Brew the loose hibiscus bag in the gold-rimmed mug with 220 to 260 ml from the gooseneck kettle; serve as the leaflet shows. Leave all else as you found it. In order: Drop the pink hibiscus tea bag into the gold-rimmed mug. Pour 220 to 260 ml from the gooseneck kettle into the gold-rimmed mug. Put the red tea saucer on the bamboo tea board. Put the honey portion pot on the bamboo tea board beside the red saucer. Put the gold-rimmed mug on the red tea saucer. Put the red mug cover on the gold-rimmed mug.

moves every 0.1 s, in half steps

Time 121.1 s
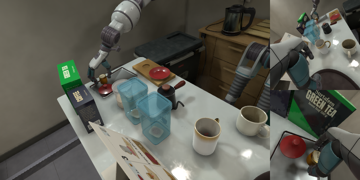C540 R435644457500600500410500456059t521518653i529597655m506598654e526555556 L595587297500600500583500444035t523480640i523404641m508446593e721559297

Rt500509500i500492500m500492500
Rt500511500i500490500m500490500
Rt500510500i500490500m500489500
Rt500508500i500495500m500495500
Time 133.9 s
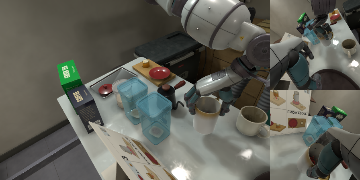C540 R553616355499600500403499525072t522511654i530603655m506603655e523532440 L595587297500600500583501444035t523480640i523404641m508446593e721559297

R507458590501502499500e489398547
R503460594501504499500e488410556
R500466596e481448565
R493470597e476472575
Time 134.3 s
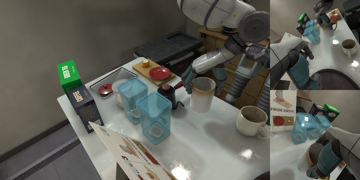C540 R553609374499600499404500527072t522511654i530603655m506603655e519516452 L595587297500600500583501444035t523480640i523404641m508446593e721559297

R487470597504502499500e475476581
R482470597503504500500e478476587
R479474596e480480592
R476480596501502499500e483486598
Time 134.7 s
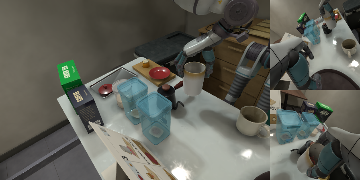C540 R550604394499600499404499528072t522511654i530603655m506603655e515512470 L595587297500600500583501444035t523480640i523404641m508446593e721559297

R473482596501502499500e485490604
R470488596e490494606
R465490593503504500500e492494609
R463496591e496500610
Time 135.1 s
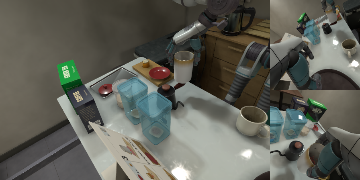C540 R543602414500600500405500530072t522511654i530603655m506603655e512510492 L595587297499600500583501444035t523480640i523404641m508446593e721559297

R462502590e502506613
R459508590500502500500e507514619
R455510588500504500500e513516620
R455520588e519524614
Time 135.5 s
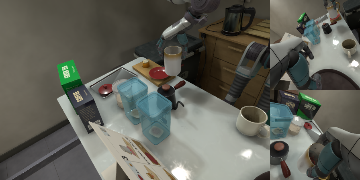C540 R534605432500600500405500532072t522511654i530603655m506603655e513513517 L595587297500600500583501444035t523480640i523404641m508446593e721559297

R454522581e521538617
R454526575500502500500
R455532570
R458526558
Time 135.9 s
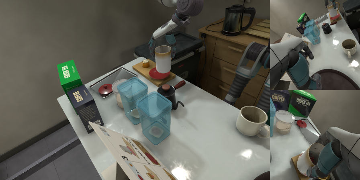C540 R524611448501600500405500532072t522511654i530603655m506603655e518521541 L595587297499600500583501444035t523480640i523404641m508446593e721559297

R469524546501502501500
R478518530e515512535
R485510519e511504522
R492504509
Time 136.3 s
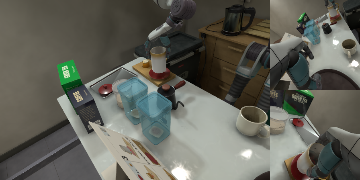C540 R520615454500600501406500533072t522511654i530603655m506603655e522525550 L595587297500600500583500444035t523480640i523404641m508446593e721559297

hold
hold
hold
hold
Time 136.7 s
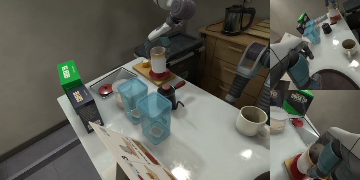C540 R520615454500600501406500533072t522511654i530603655m506603655e523525551 L595587297500600500583500444035t523480640i523404641m508446593e721559297

hold
hold
hold
R501500501500502500500
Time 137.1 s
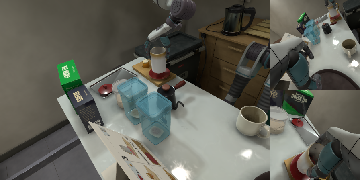C540 R520615454500600501406500533072t522511654i530603655m506603655e523525551 L595587297500600500583500444035t523480640i523404641m508446593e721559297

R503506503
R504516504500504500500
R507522505500504500500
R505524503
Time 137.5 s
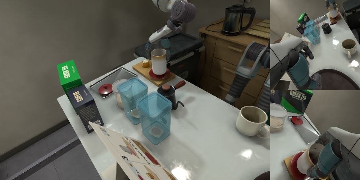C540 R521619455500600501407500535072t522511654i530603655m506603655e522527550 L595587297500600500583500444035t523480640i523404641m508446593e721559297

R503522503500502500500
R501518501
R500514500
R500506500e499500496
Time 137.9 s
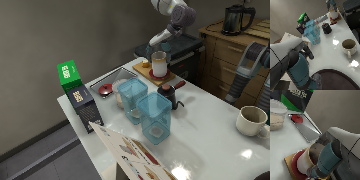C540 R521623455500600500407500536072t522511654i530603655m506603655e521529549 L595587297500600500583500444035t523480640i523404641m508446593e721559297

R500504500e499496496
hold
hold
hold
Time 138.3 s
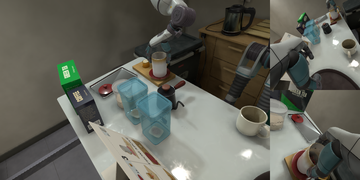C540 R521623455500600500407500536071t522511654i530603655m506603655e521528548 L595587297500600500583500444035t523480640i523404641m508446593e721559297

R500504500t501518499i499488499m500494499
Rt499500500i500499500m500499500
Rt500499500i500501500m500501500
hold
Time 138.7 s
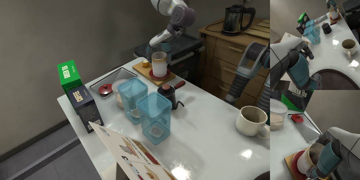C540 R521624455500600500407500536075t522509654i530605655m506604655e521528548 L595587297500600500583500444035t523480640i523404641m508446593e721559297

Rt501500500i500501500m500501500
Ri500501500m500501500
Rt500496500i500505500m500505500
Rt499491500i500510500m500511500
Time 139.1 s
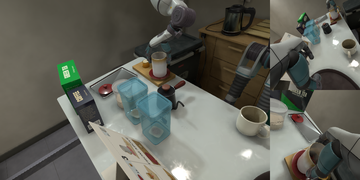C540 R521624455500600501407500536080t522507654i530608655m506607655e521528548 L595587297500600500583500444035t523480640i523404641m508446593e721559297

Rt499488500i500512500m500512500
Rt500488500i500511500m500512500
Ri500508500m500508500
hold
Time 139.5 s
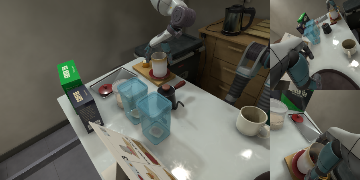C540 R521624455500600501407500536108t522493654i530622655m505621655e521528548 L595587297500600500583500444035t523480640i523404641m508446593e721559297

hold
Rt500501500
hold
hold
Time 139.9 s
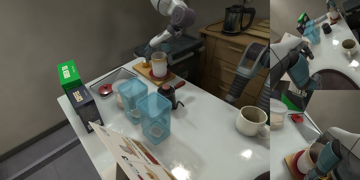C540 R521624455500600501407500536108t522494654i530623655m505622655e521528548 L595587297500600500583500444035t523480640i523404641m508446593e721559297

R500486500t499501500i499497500m500497500
R500470500t499504500i499494500m500493500
R492450497500498500500t500508500i500491500m500490500
R481438493t500510500i500490500m500489500e510472515
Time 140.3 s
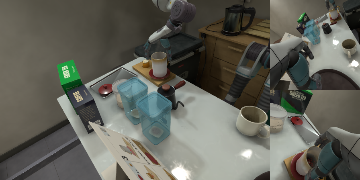C540 R520617455500600500407500536094t522500654i530615655m506614655e522527550 L595587297500600500583500444035t523480640i523404641m508446593e721559297

R455442486500496500500t500509500i500490500m500489500
R431456476500492500500t500509500i500490500m500489500
R408480472500490500500t500495500i500490500m500489500
R397498471500490500500i500490500m500489500e498492494
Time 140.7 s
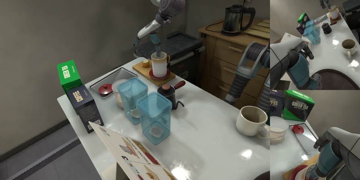C540 R505609450500600501405500530076t521505654i530602655m506600655e523523552 L595587297500600500583500444035t523480640i523404641m508446593e721559297

R393514472500488500500i500489500m500489500e494494487
R391522474499488501500t500496499i500490500m500495500
R392534478499488501500t500497500i500495500m500495500e491528490
R394538480499488501500t500501500i500497500m500498500e490532485
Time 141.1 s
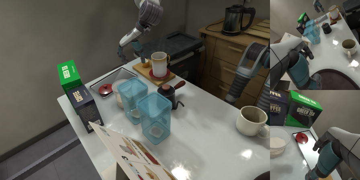C540 R482614445501600501402501522073t521498654i530592655m506592655e521524549 L595587297500600500583500444035t523480640i523404641m508446593e721559297

R395542481499488501500t500513501i500492498m500494499e487522477
R394542480497488503500t500502500i500498500m500499500e486514472
R394542480498490504500t500502499e484512466
R396540480498490504500t500501499e484512464
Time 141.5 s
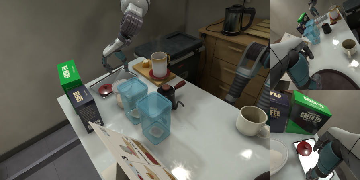C540 R460622441501600501401501514066t521503654i530589655m506590655e518527542 L595587297500600500583500444035t523480640i523404641m508446593e721559297

R399538480499488501500t500507499e483514459
R406534482499490501500t500510500e484514458
R430530487499492501500t500511500e488514468
R454518490t500511500e494508481
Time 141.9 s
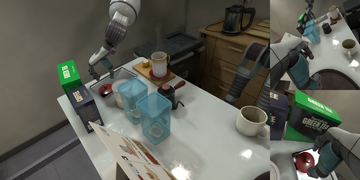C540 R443628437501600501400501508055t521515653i530590655m506590655e515530533 L595587297500600500583500444035t523480640i523404641m508446593e721559297

R479514497498498504500t500512500
Rt500508499i500496499m500498499
Rt501517497i500489497m500494498
Rt500501500i500501500m500501500
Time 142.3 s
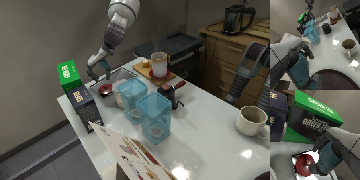C540 R442629437500600500400500507035t522529652i530583653m506587653e514531532 L595587297500600500583500444035t523480640i523404641m508446593e721559297

Rt500500501
Rm500504501
R500506500
R501514499
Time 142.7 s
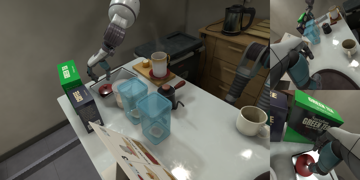C540 R441630437500600500400500507044t521526653i530590655m506590654e514531532 L595587297500600500583500444035t523480640i523404641m508446593e721559297

R503530500
R501544501
R500552503e496516490
R500548500
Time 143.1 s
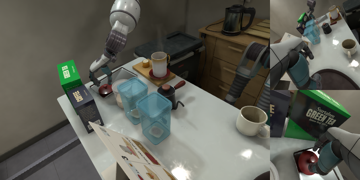C540 R442639438500600501400500507044t521526653i530590655m506590654e514534530 L595587297500600500583500444035t523480640i523404641m508446593e721559297

R501536499
R501522499
R500512500
hold
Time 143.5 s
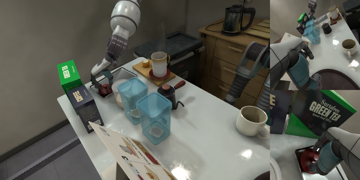C540 R442644437500600500400500507044t521526653i530590655m506590654e513537529 L595587297500600500583500444035t523480640i523404641m508446593e721559297

hold
hold
Rt500505500i500496500m500497500
Rt500509500i500492500m500493500
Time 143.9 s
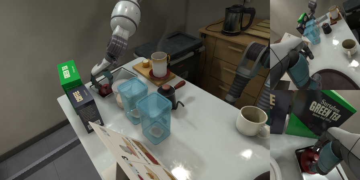C540 R442644437500600500400500507040t522528653i530588655m506589654e513537529 L595587297500600500583500444035t523480640i523404641m508446593e721559297

Rt500512500i500489500m500490500
Rt500512500i500489500m500489500
Rt500508500i500489500m500489500
Rt500496500i500494500m500493500
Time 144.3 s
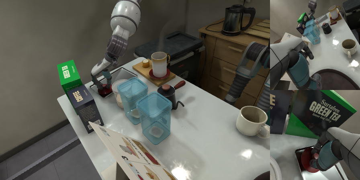C540 R442643437500600500400499507017t522539654i530576656m506576655e513537529 L595587297500600500583500444035t523480640i523404641m508446593e721559297

Ri500499499m500495500
Rt500505499i500496499m500500499
Rt501512498i500494498m500499499
Rt501516497i500492498m500499499
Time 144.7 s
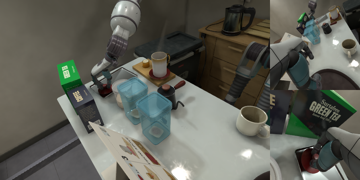C540 R442644437500600500400500507016t521538654i530574655m506575654e513537529 L595587297500600500583500444035t523480640i523404641m508446593e721559297

R500496500t501510498
R500488500m500497499
R508476501
R522460504500502500500t501510498
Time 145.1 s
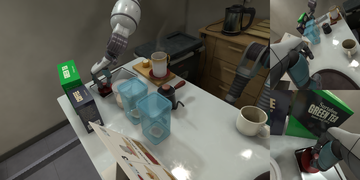C540 R443640437499600500400499507015t521539654i530574655m505574654e513536530 L595587297500600500583500444035t523480640i523404641m508446593e721559297

R545448508500506500500e510474529
R567442515500510500500t501511497i499491497e513470536
R585440518501512499500t501513496m501496498e516474542
R595442520501514499500i499490497e517480544
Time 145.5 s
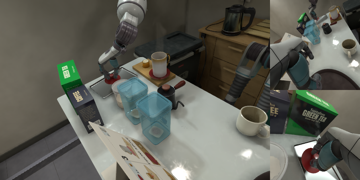C540 R457628440499600500401499515014t521539654i530574655m506574654e516531538 L595587297500600500583501444035t523480640i523404641m508446593e721559297

R598444520500514497500e517482541
R596442521500514497500e518482538
R598438523501514499500e516482534
R598440523503514497500e515484532
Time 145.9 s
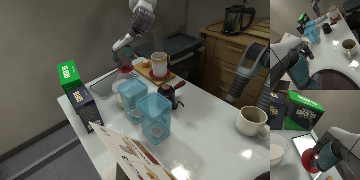C540 R478616445499600499403499525014t521539653i530573655m506574654e520527547 L595587297500600500583501444035t523480640i523404641m508446593e721559297

R599442524503514497500e514486525
R599444524503514497500e513484523
R602450524503514497500e510486520
R603456523503514497500e506488513
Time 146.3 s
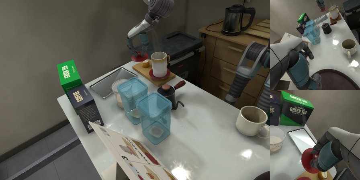C540 R498605450499600500406499534014t521539653i530573655m506574654e523525552 L595587297500600500583501444035t523480640i523404641m508446593e721559297

R602466524501516499500e504490507
R600480526501514499500e501492501
R587492522503512497500
R561500515502508496500
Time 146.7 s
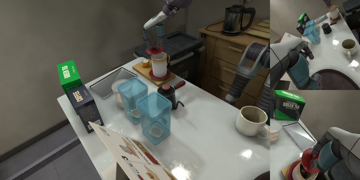C540 R517601454498600500409499542014t521539653i530573655m506574654e524523553 L595587297500600500583500444035t523480640i523404641m508446593e721559297

R535506506502504496500
R514506504
hold
Rt503513497m500497499
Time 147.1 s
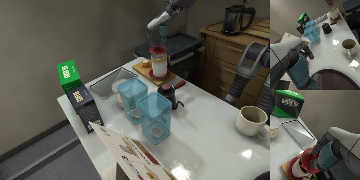C540 R520602455500600500410500543014t521539653i530573655m506574654e524524553 L595587297500600500583500444035t523480640i523404641m508446593e721559297

hold
R503502500
R503506497
R503514497
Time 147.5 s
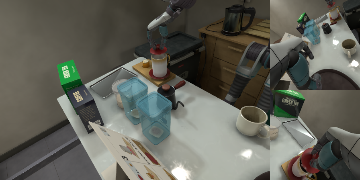C540 R521603455500600500410500543014t522539654i530574655m506574654e523524552 L595587297500600500583500444035t523480640i523404641m508446593e721559297

R503520497
R503524497
R503524497
R501520499
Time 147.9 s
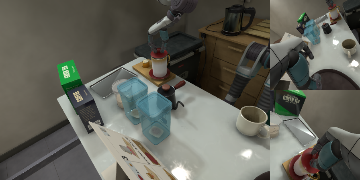C540 R521608454500600500410500543014t522539654i530574655m506574654e522526550 L595587297500600500583500444035t523480640i523404641m508446593e721559297

R500516500e498500491
R501512501
R501508501
R501504499
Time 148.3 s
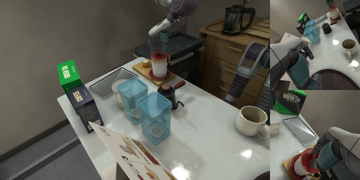C540 R521610455500600500410500543014t522539654i530574655m506574654e522526550 L595587297500600500583500444035t523480640i523404641m508446593e721559297

hold
hold
R500500500
hold
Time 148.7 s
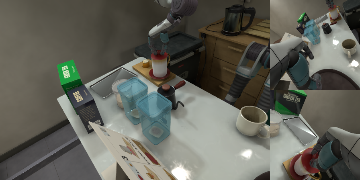C540 R521610454500600500410500543014t522539654i530574655m506574654e522526550 L595587297500600500583500444035t523480640i523404641m508446593e721559297

Rt501506498i500495498m500499499
Rt501500500i500499500m500499500
Rt500499500i500501500m500501500
hold
